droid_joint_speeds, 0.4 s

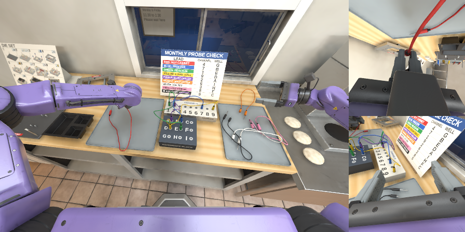R joints 131 83 42 82 10 -70 96, 566 -413 224, 52 81 -28, 85 -46 25, 94. L joints 121 36 47 103 -86 -99 -32, 594 296 127, 46 58 -67, -77 64 2, 11. Torso joints 825. Base. Head 0 52. Camera 126 0 595, 62 0 -78, 0 -100 0

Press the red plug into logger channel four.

[0.00, 0.01, 0.00, 0.01, -0.01, 0.00, 0.00, 0.00, 0.06, -1.01, -0.04, -0.82, 1.36, -0.60, 1.30, 1.00, 0.002, 0.000, 0.000, 0.000, 0.00, 0.00]
